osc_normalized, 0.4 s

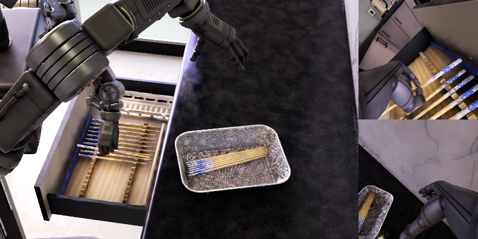R 508 -34 659, -1 0 -100, 98 -17 -1, 81, tips 13 -10 103, 18 89 104, 3 90 105, -11 90 102, -24 88 86. L 218 244 66, 1 5 -100, 20 98 5, 0, tips 14 -31 90, 16 -46 92, 5 -38 54, -8 -35 48, -18 -34 43. Base. Camera 371 -892 1362, 5 70 -71, 100 -6 1

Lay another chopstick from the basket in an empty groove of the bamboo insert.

[0.000, 0.000, 0.000, 0.000, 0.000, 0.000, -1.00, 0.000, 0.000, 0.000, 0.000, 0.000, 0.000, 0.000, 0.000, 0.000, 0.000, 0.000, 0.000, 0.000, 0.000, 0.000, -0.004, 0.003, -0.011, 0.000, 0.000, 0.000, 0.99, 0.000, 0.000, 0.000, 0.000, 0.000, 0.000, 0.000, 0.000, 0.000, 0.000, 0.000, 0.000, 0.000, 0.000, 0.000, 0.000, 0.000, 0.000]
